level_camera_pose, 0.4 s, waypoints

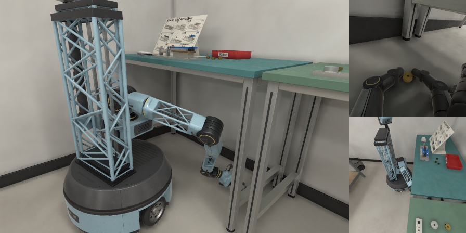R 477 930 1157, 90 42 -8, -3 -12 -99, 17, tips 0 -21 176, 30 126 155, 0 19 178, -30 124 157. Base. Camera 951, 0 35 94, 100 -1 0
R619733539590542492497488401017t500500500i500500500m500500500r500500500 B500500500

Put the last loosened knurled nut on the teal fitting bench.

R608733539590542508514488402016m500499500r500503496
